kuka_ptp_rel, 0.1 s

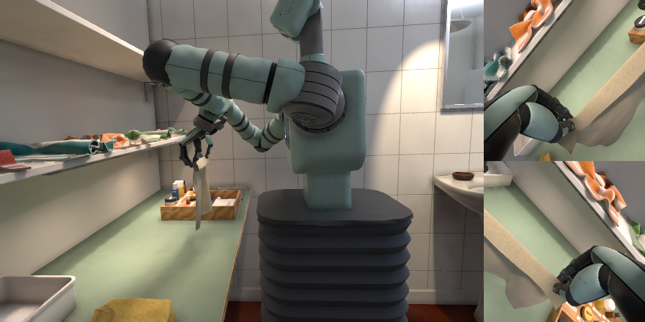R joints 28 60 -6 139 107 -133 102, 368 -268 308, -9 1 -100, 100 0 -9, 0, tips 13 37 102, 16 48 105, 4 47 104. L joints 107 23 -84 110 104 -104 143, 366 -79 309, -10 1 -99, -99 0 10, 0, tips 13 -39 102, 17 -47 105, 3 -45 104. Torso joints 341. Base. Camera 125 829 438, 10 -99 -14, -100 -9 -4

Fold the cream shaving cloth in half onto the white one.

R: PTP_REL {A1 -3.68, A2 -0.31, A3 4.57, A4 -0.16, A5 0.46, A6 0.18, A7 -3.43}
L: PTP_REL {A1 0.71, A2 -2.89, A3 0.10, A4 -2.58, A5 0.47, A6 -0.12, A7 0.42}
SET_torso({t1 0.8})
